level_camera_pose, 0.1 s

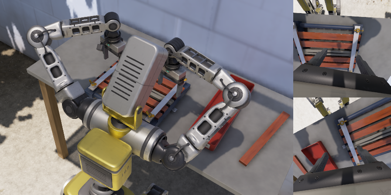R 136 978 981, 0 100 0, -71 0 70, 90. L -103 978 1131, 0 100 0, -71 0 70, 90. Base. Camera 1992, 3 73 68, 100 -4 0
R534745495500600500429500570090 L474744533500600500429500570090 B500500500

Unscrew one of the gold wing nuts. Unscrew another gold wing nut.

R528750491500600500457500590076 L466750531500600500456500590076
